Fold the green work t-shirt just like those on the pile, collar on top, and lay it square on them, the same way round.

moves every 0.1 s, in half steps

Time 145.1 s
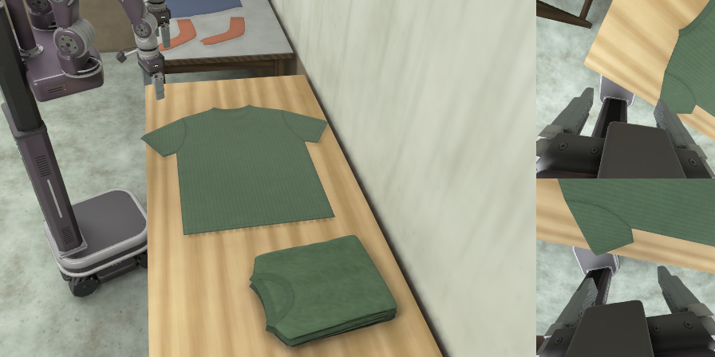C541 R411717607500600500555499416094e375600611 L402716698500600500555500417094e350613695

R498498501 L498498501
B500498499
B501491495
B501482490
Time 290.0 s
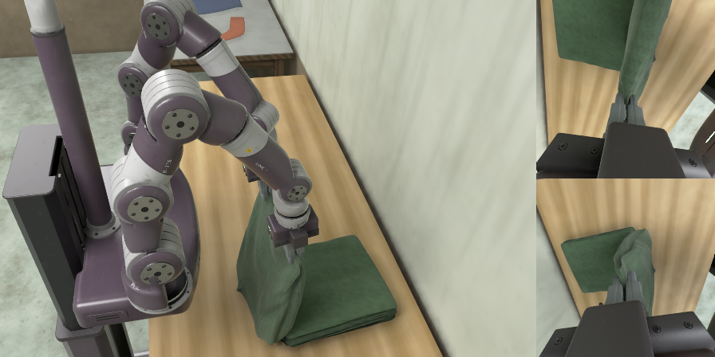C541 R523701418511599503405511470008e469596403 L508701467511599503405511470007e454597482

R545516516 L545516514
R543522514 L543520514500502498500
R541526512502502496500 L541526514
R539528512 L539532512
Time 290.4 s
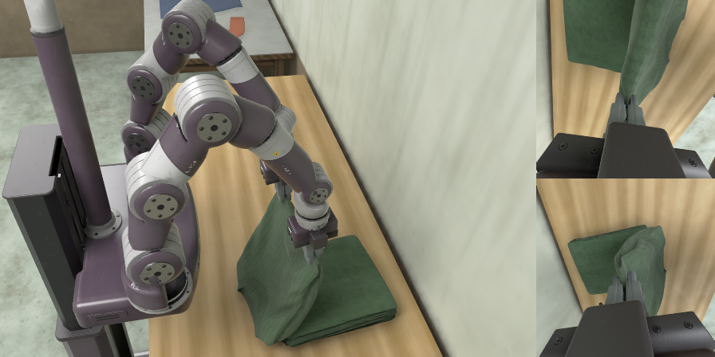C541 R533707422512599504405512470008e480600406 L518706470512599504405512471007e464601481

R539532514 L537534512
R537538513 L537536512500500496500
R535540511500500498500 L535540513
R531538511 L529540511
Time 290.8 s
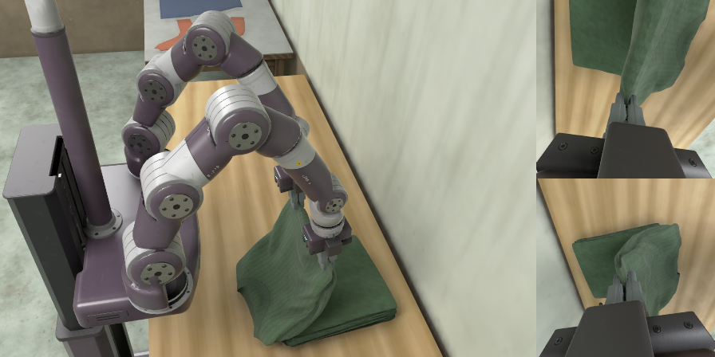C541 R542715424512599504405513470008e491606410 L527715473512599504405513470007e475607480

R525536508 L525538508
R520528506 L520528506
R512520505 L512518505
L504508502
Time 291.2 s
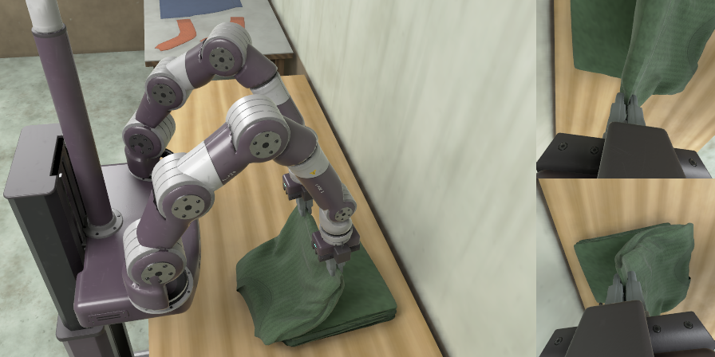C541 R547722426512599504405513470008e498611412 L532722474513599504405513470007e481612480

R498500500500500498500
hold
hold
hold
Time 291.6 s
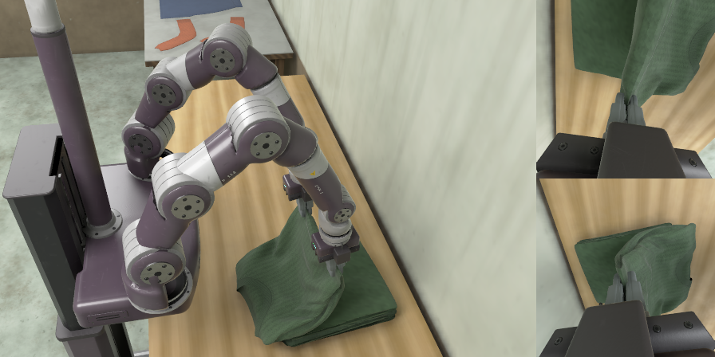C541 R547723426513599504406514470008e498611412 L532722474513599504405514470007e482612480

hold
hold
R496496502
hold
hold
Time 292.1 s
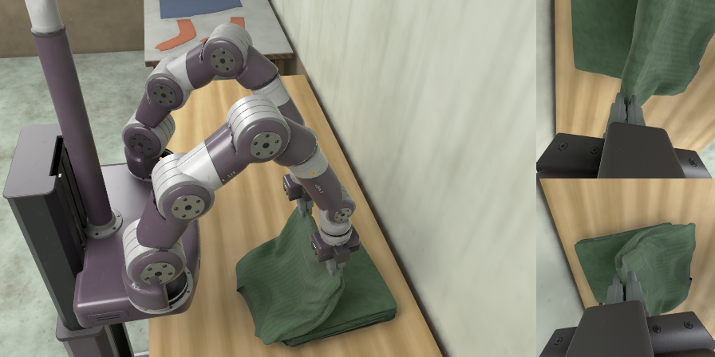C541 R547722426513599504406514470008e498611412 L532722474513599504405514470007e482612480

hold
hold
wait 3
R504506502 L504506502
R514512503 L514514505
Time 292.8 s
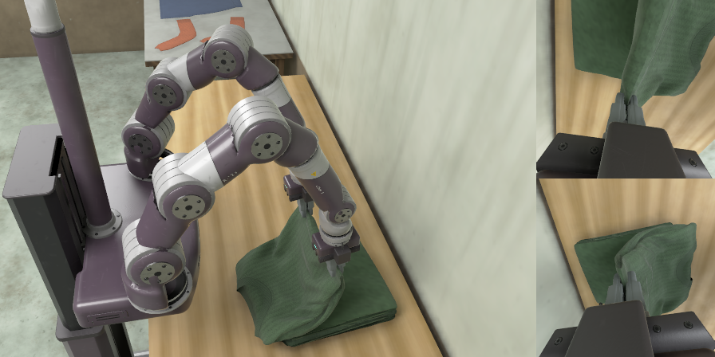C541 R548724426513599504406514470008e498612412 L533724475513599504405514470007e482612480

R523520508 L523522508
R531528511 L531528511
R537534512 L537534512
R541538514 L541538514
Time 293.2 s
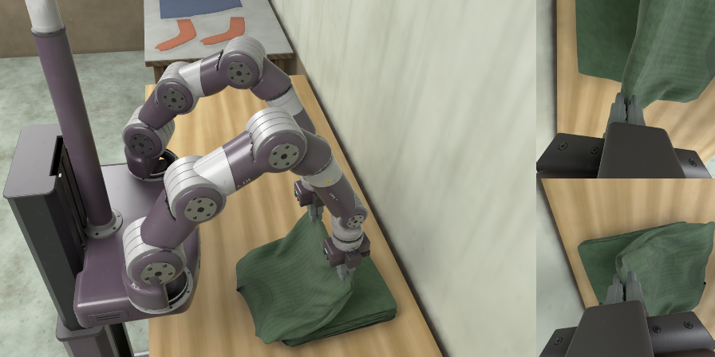C541 R556731429513599504405513470008e505618414 L541731477513599504405513470007e489619481

R543540514 L541540514
R543540514 L541540514
R541538514 L543538514
R541538514 L543538514
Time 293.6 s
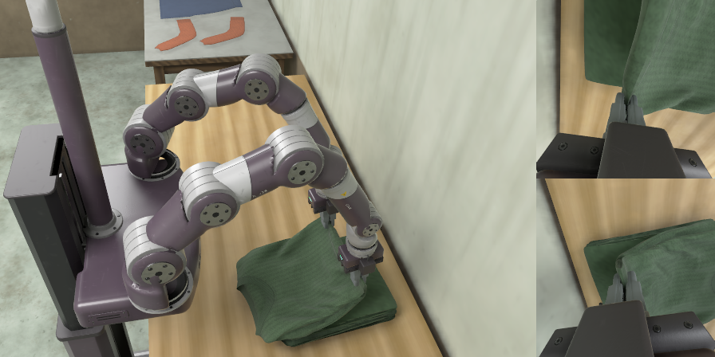C541 R566740432512599504405513470008e514629417 L551740480512599504405513470007e498629483

R543540514 L541540512
R543538514 L541540512
R541538514 L543538514
R541538514 L543538514
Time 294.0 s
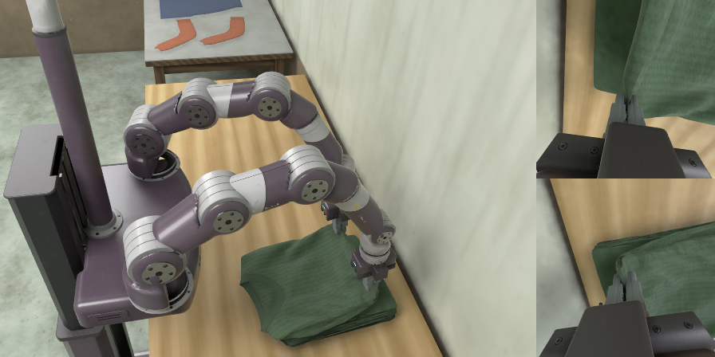C541 R575750435512599504405513470008e520641419 L561750483512599504405513470007e505641484

R543538516 L541540514
R539538514 L539538514
R535534511 L537534512
R531528511 L531528509
